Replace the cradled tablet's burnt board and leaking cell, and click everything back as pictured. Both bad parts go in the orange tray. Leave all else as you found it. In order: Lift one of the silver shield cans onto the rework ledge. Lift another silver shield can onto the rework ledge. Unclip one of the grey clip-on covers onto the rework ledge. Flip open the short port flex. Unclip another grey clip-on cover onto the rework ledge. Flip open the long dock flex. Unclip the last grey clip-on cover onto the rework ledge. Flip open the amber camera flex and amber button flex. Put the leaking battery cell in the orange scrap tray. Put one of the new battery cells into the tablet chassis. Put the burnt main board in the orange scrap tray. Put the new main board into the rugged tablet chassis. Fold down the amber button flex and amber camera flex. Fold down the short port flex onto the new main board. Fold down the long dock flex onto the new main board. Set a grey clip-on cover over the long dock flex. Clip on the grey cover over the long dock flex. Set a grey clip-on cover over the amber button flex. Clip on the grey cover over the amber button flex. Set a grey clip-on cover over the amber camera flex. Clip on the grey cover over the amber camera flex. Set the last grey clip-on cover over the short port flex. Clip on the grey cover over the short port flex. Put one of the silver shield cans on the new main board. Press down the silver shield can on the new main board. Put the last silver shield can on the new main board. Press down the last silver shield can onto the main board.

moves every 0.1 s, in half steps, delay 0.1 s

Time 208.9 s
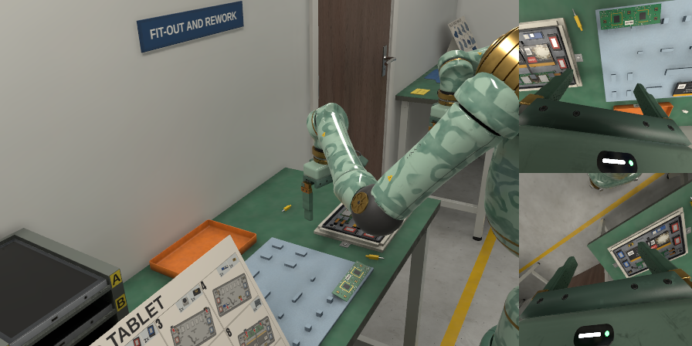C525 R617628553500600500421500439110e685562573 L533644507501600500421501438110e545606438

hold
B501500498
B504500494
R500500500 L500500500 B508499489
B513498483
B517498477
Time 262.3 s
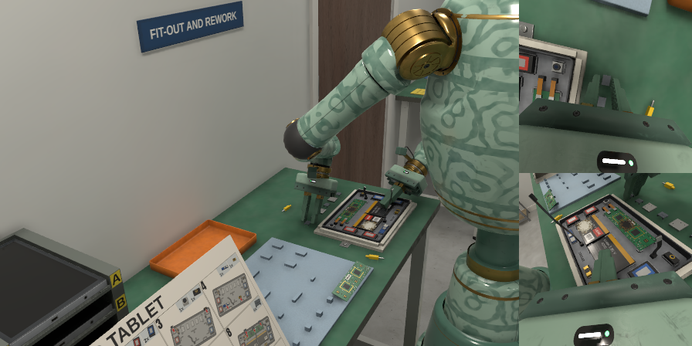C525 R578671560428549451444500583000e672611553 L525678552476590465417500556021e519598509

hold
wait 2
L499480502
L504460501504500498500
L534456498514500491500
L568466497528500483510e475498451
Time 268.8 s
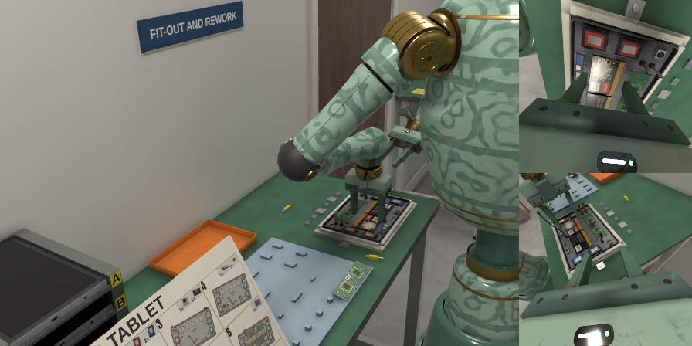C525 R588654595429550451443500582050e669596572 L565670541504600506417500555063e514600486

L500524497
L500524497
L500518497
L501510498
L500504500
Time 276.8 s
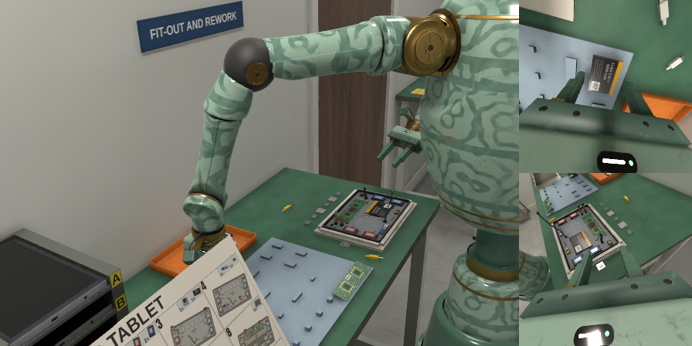C525 R588654595429550451443500582050e669596572 L466667465500600500416500555072e493545461

L501500498
hold
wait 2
L502514501
L503528502
L503532502
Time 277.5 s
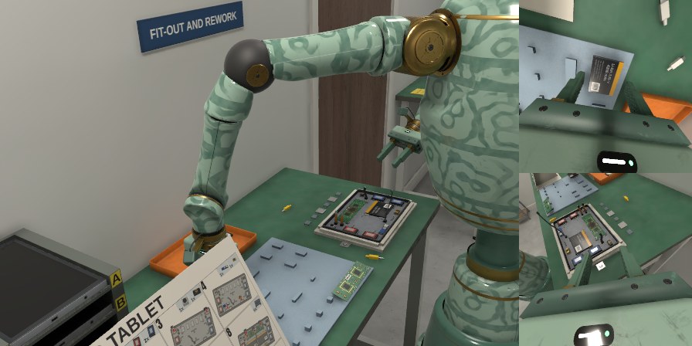C525 R588653595429550451443500582050e669596572 L467670465500600500416500555072e493548461

L502528501
L502518501
L500510500
hold
hold
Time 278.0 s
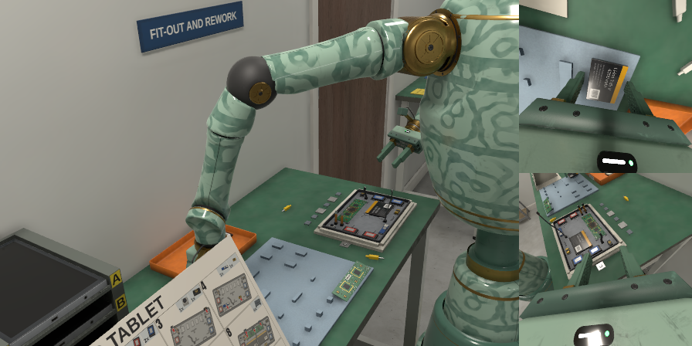C525 R588653595429550451443500582050e669596572 L467675465500600500416500555072e493553461

hold
L501498498500500500487
hold
hold
hold
L500500500500498500491
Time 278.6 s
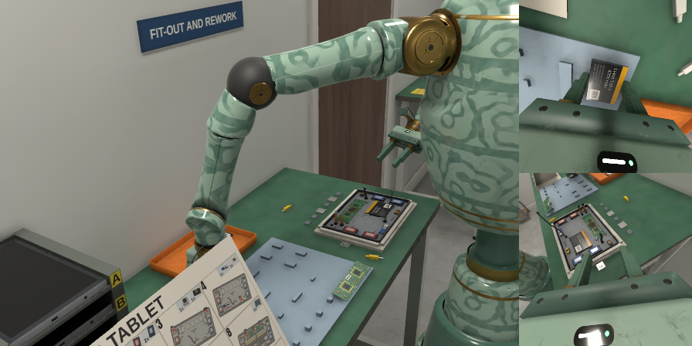C525 R588653595429550451443500582050e669596572 L467675465500600500416500555059e493553461

hold
hold
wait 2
L500500500500502500504
hold
hold
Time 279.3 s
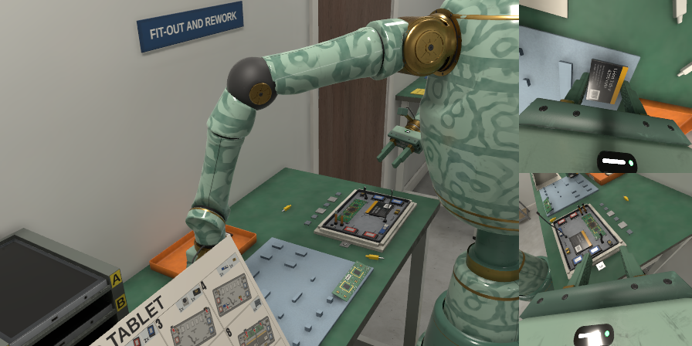C525 R588653595429550451443500582050e669596572 L467675465500600500416500555057e493553461

hold
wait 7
L501478498
L503452500e495450496
Re500500497 L510428507e503428482
L524420518500498500500
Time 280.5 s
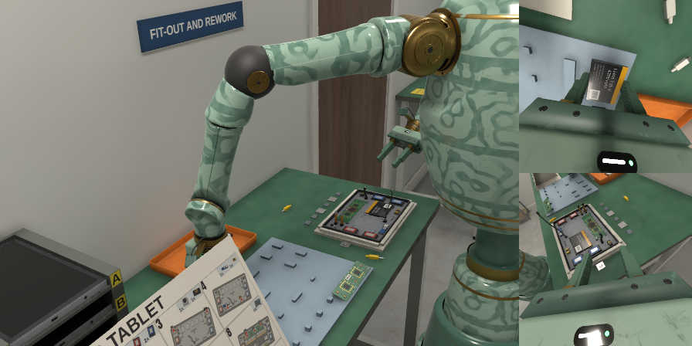C525 R588653595429550451443500582050e669595571 L467666466500600500416500555057e493543460

L552446535
L571476555
L579496565
L579500565501502498500
L581502565
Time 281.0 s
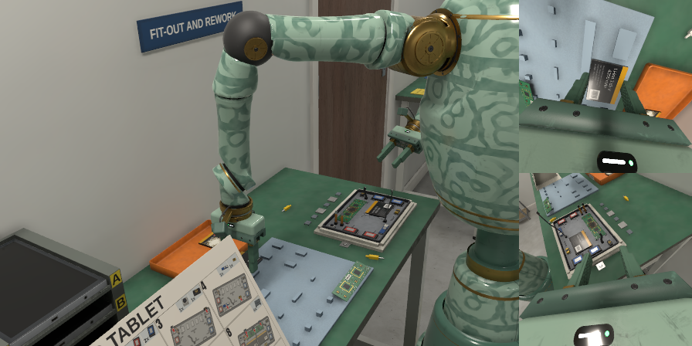C525 R588654595429550451443500582050e669596571 L485659479500600500416500555057e493534463

L584500564
L583498566
L582498568
L582500568
L585500567
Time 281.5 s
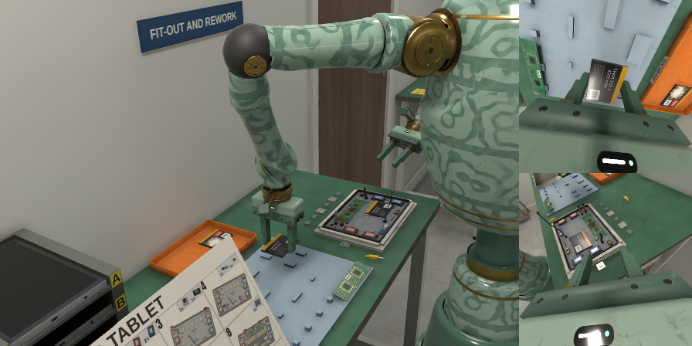C525 R588654595429550451443500582050e669596571 L505659495500600500416500555057e492539462

L585500567502500501500
L586500566
L585500567
L583498566
L583498566
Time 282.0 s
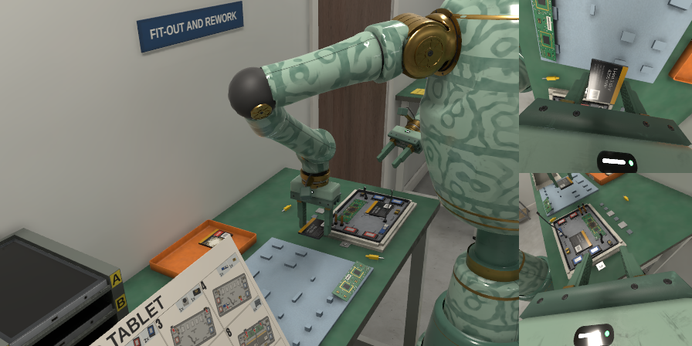C525 R588653595429550451443500582050e669596571 L528659512500600500416500555057e493558465

L585500567
L585500567
L585500567
L584500564
L584500564
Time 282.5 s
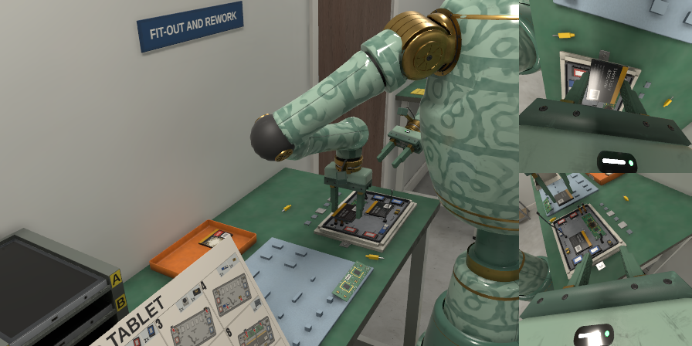C525 R588654595429550451443500582050e669596571 L553659532500600500417500555057e504588480

L570520556
L553548543
L530556523
L511548506
L500530497
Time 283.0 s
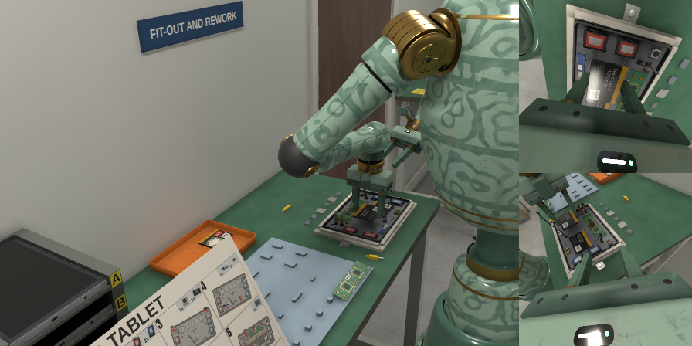C525 R588654595429550451443500582050e669596571 L565670541500600500417500555057e515601490

L498514499
hold
hold
L500500497
hold
hold
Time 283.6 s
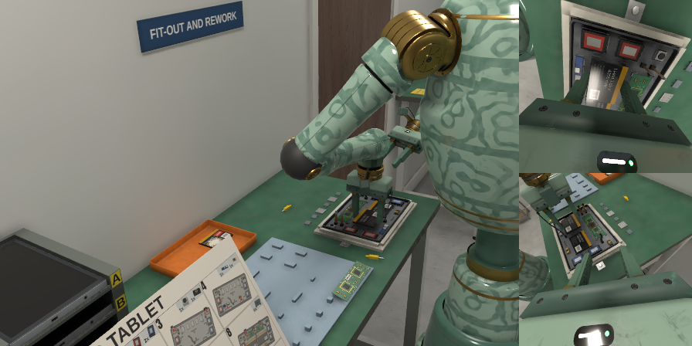C525 R588654595429550451443500582050e669596571 L565672541500600500417500555057e516601489

L500498500
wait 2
L502504501
L503510502
L503512500
L501510498
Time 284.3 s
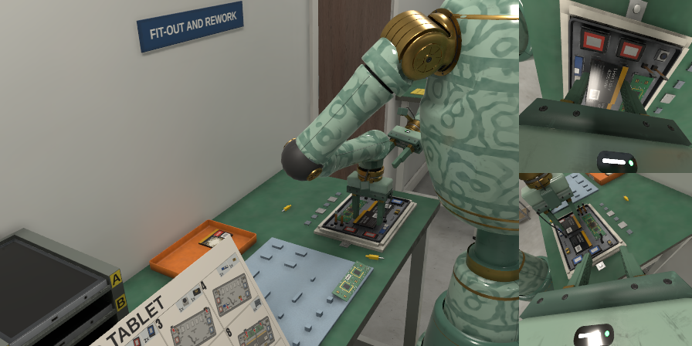C525 R588654595429550451443500582050e669596571 L565673541500600500417500555057e516602490

L501508498
L500508500
L500506500
L500506500
hold
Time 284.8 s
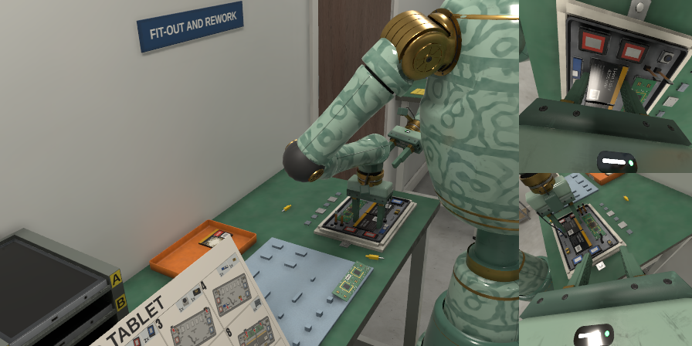C525 R588653595429550451443500582050e669596571 L565675541500600500417500555057e517603489

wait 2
L501500498
L501500498500500500510
L500500500500500500506
L500500500
hold
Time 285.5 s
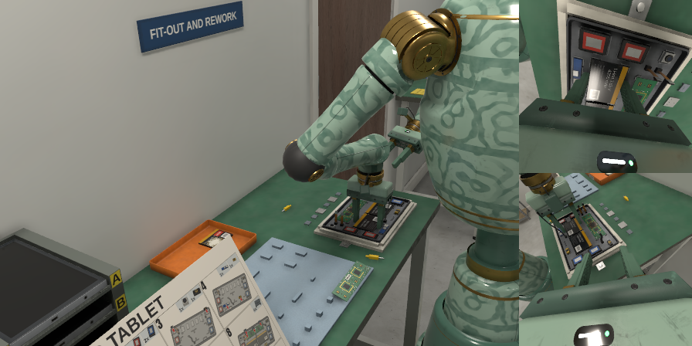C525 R588653595429550451443500582050e669596571 L565675541500600500417500555057e517603489

hold
hold
L501496498
L501482498
L502460501
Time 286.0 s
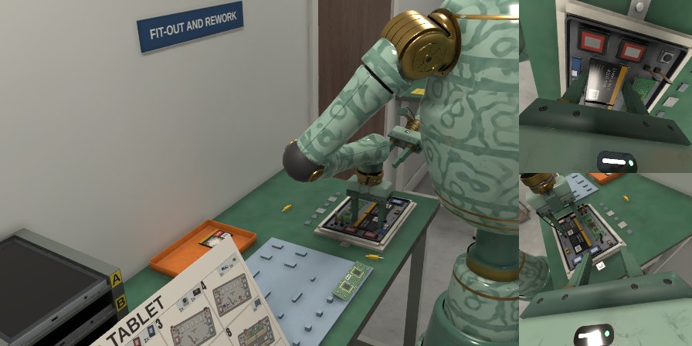C525 R588654595429550451443500582050e669596571 L565675541500600500417500555063e517602489

L497440510
L489434524500500500477
L478456551
L470486575
L469510580
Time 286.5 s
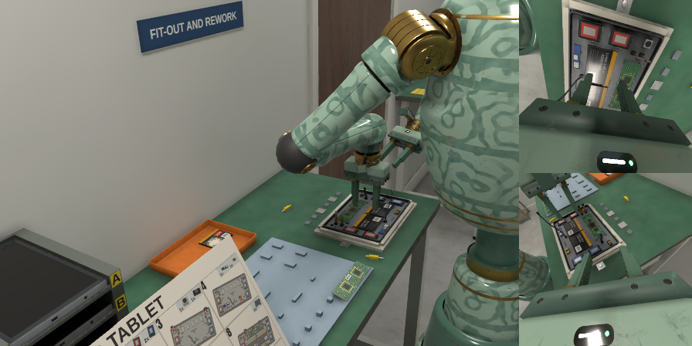C525 R588653595429550451443500582050e669596571 L562663549500600500417500555040e514599496

L472522569
L482530539
L493530512
L500520500
L501510498
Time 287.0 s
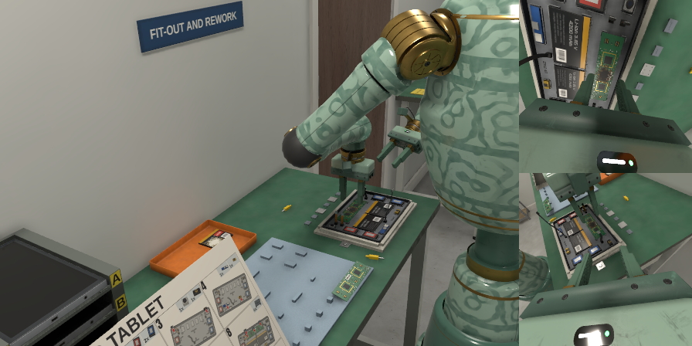C525 R588654595429550451443500582050e669596571 L557669561500600500417500555040e518600501

hold
hold
hold
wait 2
L502510497
L506520495
